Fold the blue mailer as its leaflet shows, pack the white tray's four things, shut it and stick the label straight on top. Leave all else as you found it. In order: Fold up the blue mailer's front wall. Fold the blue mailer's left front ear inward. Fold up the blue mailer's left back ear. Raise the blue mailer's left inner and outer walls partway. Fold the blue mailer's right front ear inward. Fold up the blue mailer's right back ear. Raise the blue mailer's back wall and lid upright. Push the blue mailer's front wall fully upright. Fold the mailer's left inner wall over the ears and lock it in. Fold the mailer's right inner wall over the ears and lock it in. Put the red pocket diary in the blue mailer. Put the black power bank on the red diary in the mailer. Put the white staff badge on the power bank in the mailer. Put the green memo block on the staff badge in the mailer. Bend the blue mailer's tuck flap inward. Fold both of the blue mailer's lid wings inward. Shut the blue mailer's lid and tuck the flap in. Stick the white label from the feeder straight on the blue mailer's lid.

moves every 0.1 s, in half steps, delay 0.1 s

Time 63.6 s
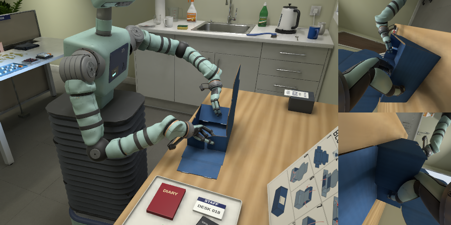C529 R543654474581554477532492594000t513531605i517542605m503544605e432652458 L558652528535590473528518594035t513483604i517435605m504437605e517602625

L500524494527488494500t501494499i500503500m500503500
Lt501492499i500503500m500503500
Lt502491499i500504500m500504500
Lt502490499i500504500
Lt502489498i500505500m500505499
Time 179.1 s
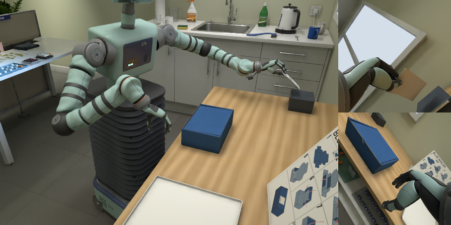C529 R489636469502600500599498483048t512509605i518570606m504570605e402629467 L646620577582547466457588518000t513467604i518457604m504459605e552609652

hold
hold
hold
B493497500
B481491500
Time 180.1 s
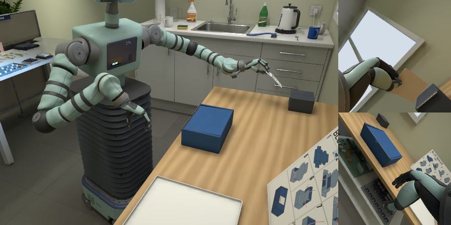C529 R463636475502600500599498483048t512509605i518570606m504570605e375629474 L619620584582547466457588518000t513467604i518457604m504459605e526608659

B452476501
B459480501
B469485500
B481491500
L506502500i500502500m500504498
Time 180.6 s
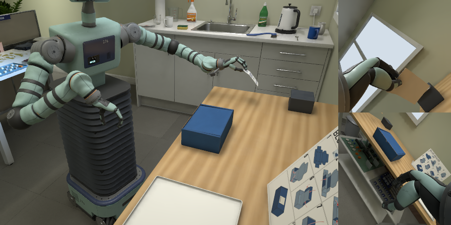C529 R442636480502600500599498484048t512509605i518570606m504570605e356629478 L598619590582546466457589518000t513467604i518457604m504459605e506609663

hold
hold
Lt501495499i499503499
hold
hold
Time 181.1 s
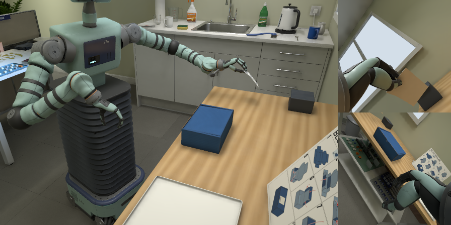C529 R442636480502600500599498484048t512509605i518570606m504570605e354629479 L598620590582547466457588518000t513468604i517457605m504460604e504609664

Lt500494498i500504499
hold
hold
hold
R512494503500494500500t500504500i500497500m500496500 L462494475500502500500
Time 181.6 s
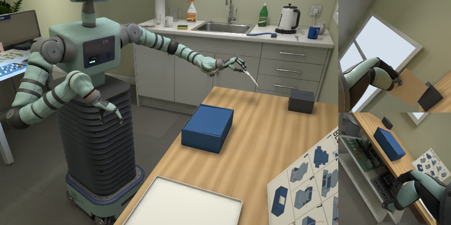C529 R442636480502600500599498484048t512509605i518570606m504570605e354629479 L598620590582547466457588518000t513468604i518457605m504460604e504609664

R528492506500490498500t500510500i500491500m500491500 L425492449500506500500
R536492507500488498500t500512500i500488500m500488500 L414494440500508500500e494514500
R536492505500488498500t500511500i500488500m500488500 L414494440500506500500e496514494
R536492505500488498500t500504500i500493500m500495500 L416494440500506500500e495520488
R534492506500488498500t500503500i500496500m500496500 L414492440500508498500e495526482
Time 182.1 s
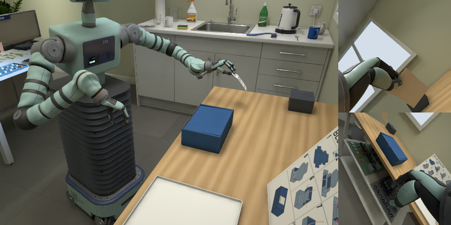C529 R452635482503600501600497494022t513521605i518556606m504556605e364628477 L577619574580547462457588520000t513468604i518457605m504460604e502613664

R534492506500488498500t500502499i500497499m500499500 L414492440500508498500e496530478
R536492505500488498500t501510498i500492498m500496499 L416492440500508500500e498534472
R536492505500488498500t500501500i500499500m500499500 L416494440500508500500e496534466
R534492506500488498500t501506499i500496499m500498499 L416494440500508500500e495536460
R534490506498488498500t500498501i500504501m500501501 L416492440498506500500e493538453
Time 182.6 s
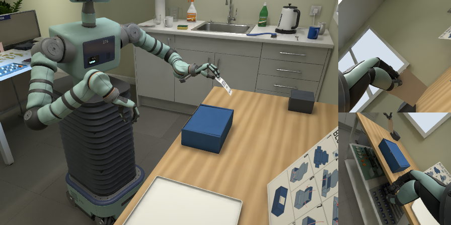C529 R462634483504600501600496506013t513526604i518551605m504553605e375628476 L553618557577547457459588523000t513468604i518457605m504460604e501622655

R534490504498488498500 L416494442498506500500e492540449
R536492507500488498500 L416494442500508500500e490538445
R536492507500488498500 L416494440500508500500e488538441
R536490507500488498500 L416494440500508500500e484536437
R534490504500488498500 L416494442500508500500e481534434
